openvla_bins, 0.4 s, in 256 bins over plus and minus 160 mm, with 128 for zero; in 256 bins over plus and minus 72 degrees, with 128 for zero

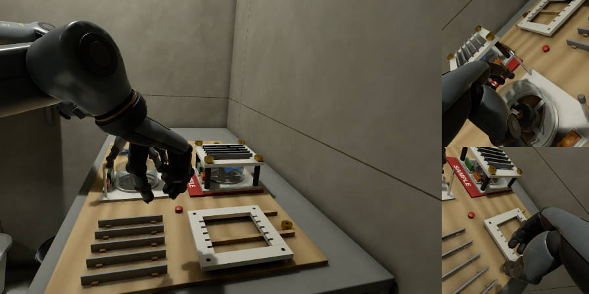R -100 71 416, -7 95 31, 75 -15 64, 21, tips 17 28 123, 25 66 125, 6 66 124, -13 40 67. L -231 54 692, -6 96 27, -100 -5 -3, 96, tips 17 22 117, 30 -115 118, 6 -119 118, -19 -115 117. Base. Camera 1171, 7 -95 -31

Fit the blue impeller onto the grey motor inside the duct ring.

128 128 128 128 128 128 56 128 128 128 128 128 128 128 128 128 128 128 128 130 99 119 128 128 128 255 128 127 129 128 129 129 128 131 129 128 128 128 128 128 128
